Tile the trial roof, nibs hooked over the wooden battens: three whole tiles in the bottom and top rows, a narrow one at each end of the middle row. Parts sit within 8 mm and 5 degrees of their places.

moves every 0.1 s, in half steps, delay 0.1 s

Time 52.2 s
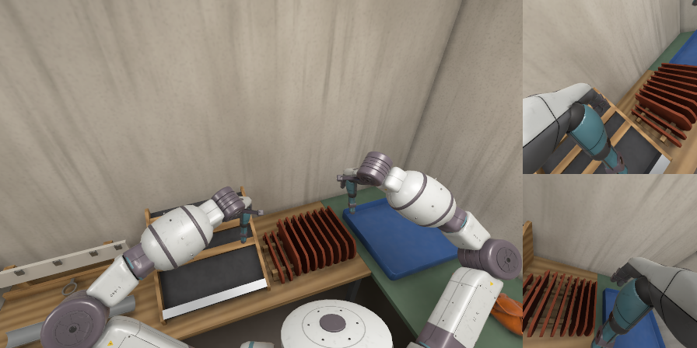C538 R577677437500600500506500600119t521486652i530630654m506630655e665681367 L475693420500600499493499400119t521514652i530370654m506370654e389652316

hold
R500498500 L500496500
R499490499e497500506 L500490500e501490496
R500480497e494496509 L500480497e503478494
R500472497e494486509 L500472497e503466491
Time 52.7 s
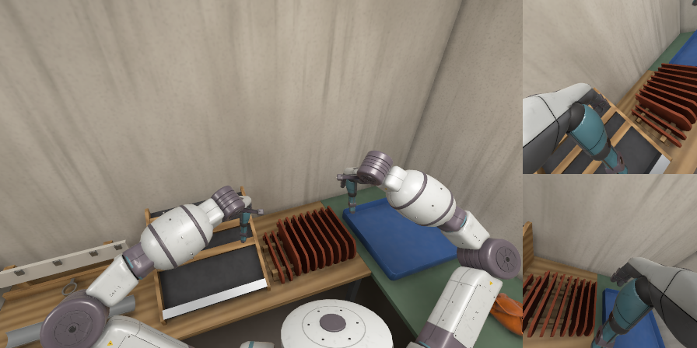C538 R577676437500600500506500600119t521486652i530630654m506630655e665681368 L475691420500600500493500400119t521514652i530370654m506370654e389651315

R500464497e496476504 L500466497e504460493
R501458499e493470504 L500458500e506454491
R500450500e490466504 L500450500e506452491
R500446500e490462504 L500446500e506452491
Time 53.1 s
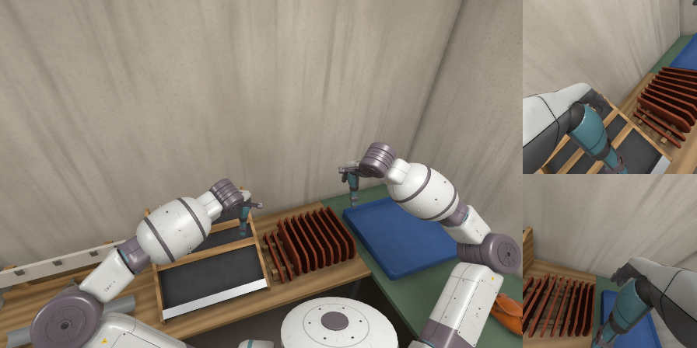C538 R577667436500600500507500600119t521486652i530630654m506630655e664676369 L475683419500600500493500400119t521514652i530370654m506370654e390643314

R500452500e493462501 L500452500e504454493
R500458500501500499500e496464499 L500458500e504456493
R500460500e496464499 L500460500e504458493
R500460500e497464497 L500462500503500500500e503460494
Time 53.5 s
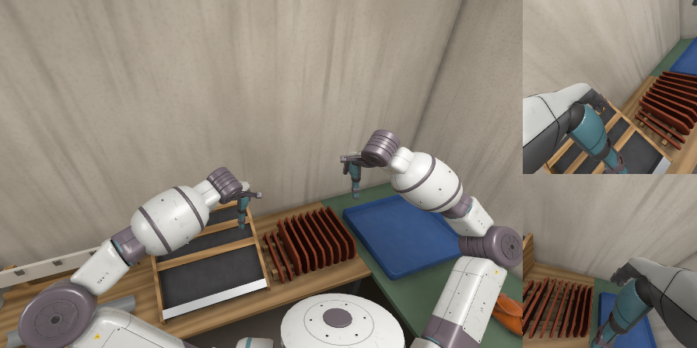C538 R577657436500600501506499600119t521486652i530630654m506630655e662668369 L475673419500600500493500400119t521514652i530370654m506370654e391633312

R500458500e497464497 L500460500e503458494
R500460500e497464497 L500460500e503456494
R500458500e497462497 L500456500e506454494
R500458500e497460497 L500456500e504454496
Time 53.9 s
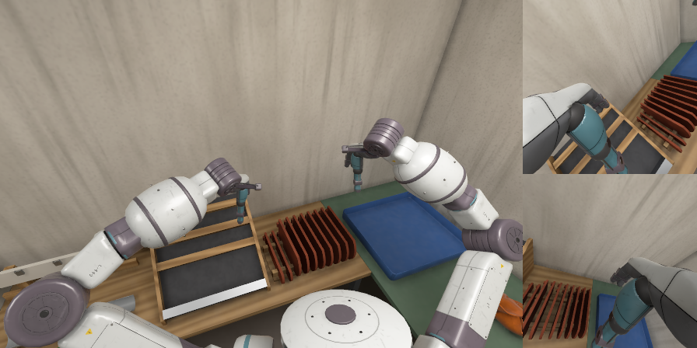C538 R577648436500600501506499600119t521486652i530630654m506630655e661660369 L475664419500600501493501400119t521514652i530370654m506370654e392624311

R499454499e499458496 L501454499e504452496
R499452499e497456494 L500452497e506450494
R499454499501500501500e497456494 L499454499e504450493
R500454497e499458493 L499454499e506450494
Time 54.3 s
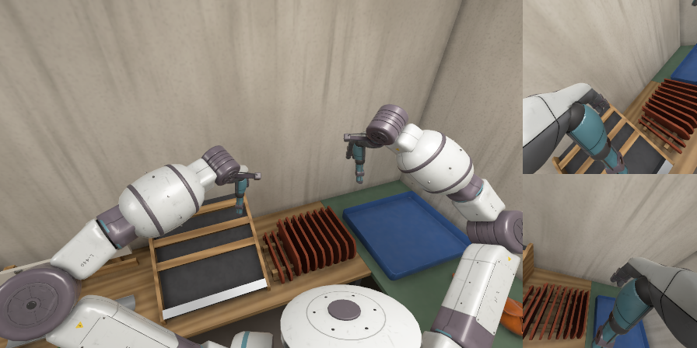C538 R577638436500600501506499600119t521486652i530630654m506630655e660651368 L475654419500600501493501400119t521514652i530370654m506370654e393614310

R501452499e496456493 L500452500e506450494
R500454500e496454493 L501454499e504450493
R500456500e497454492 L501456499e504450493
R500454497501500499500e497454489 L499456499e506448491
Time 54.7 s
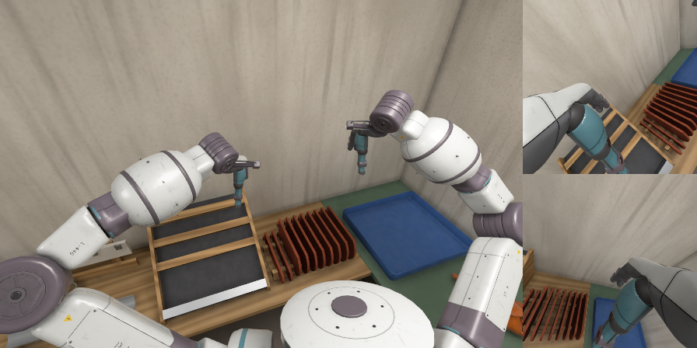C538 R577628436500600501506499600119t521486652i530630654m506630655e660642367 L475644419500600501493501400119t521514652i530370654m506370654e394603308

R500458497e499456490 L499458499e504448490
R500456497e498452487 L500454497e504446490
R501452499e497450486 L501452499e506444489
R500452500e496450484 L500454500e508444489
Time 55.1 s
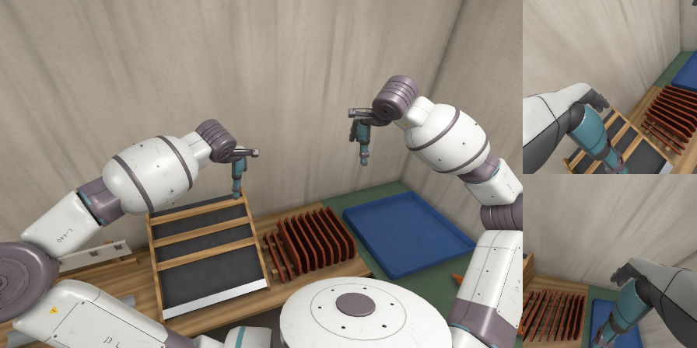C538 R577619435500600502506498600119t521486652i530630654m506630655e659632365 L475635418500600501493501400119t521514652i530370654m506370654e395592307

R500460500e497456483 L500460500e507448490
R500462500e497458483 L500462500e506450489
R500462500e496458482 L500462500e506448489
R500464500e496456479 L500464500e508446489
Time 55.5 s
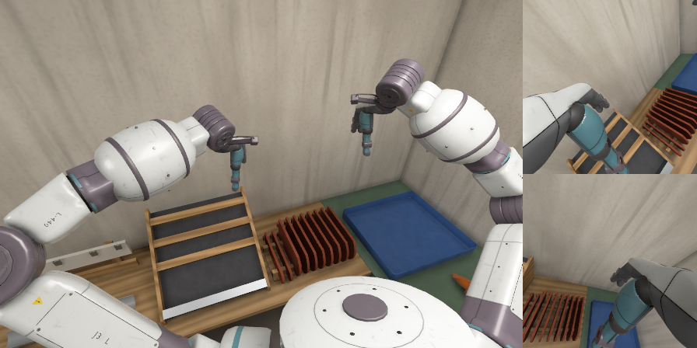C538 R577610435500600502506498600119t521486652i530630654m506630655e658622361 L475626418500600501493501400119t521514652i530370654m506370654e397581305

R500470503e496458476 L500470503e511446491
R500482506e496466476 L501480504e513450493
R501492507499500501500e496480484 L501490507500500500500e510468499
R501504510 L500502508e504488504
